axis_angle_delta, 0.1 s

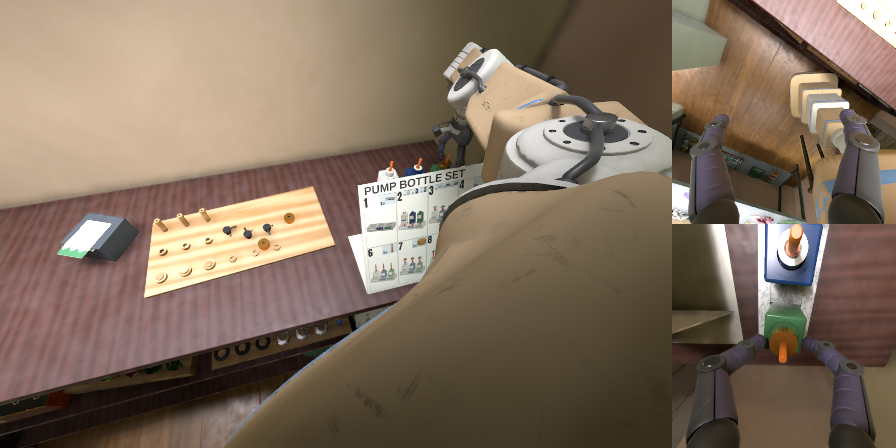R 229 -752 941, -1 1 -100, 81 -58 -1, 42, tips 0 -30 146, 0 29 146. L 355 311 1280, 0 0 -100, 0 -100 0, 126, tips 0 75 146, 0 -74 147. Base. Head -48 53. Camera 65 -57 1469, 40 -44 -80, -74 -67 0

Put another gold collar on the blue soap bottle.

right position: 0.2 0.2 1.9; gripper: 6.0; thumb: 0.0 -0.9 0.0; index: 0.0 0.9 0.0
left rotation: -0.87 0.50 -0.01 0.1
base: 0.0 0.0 0.0
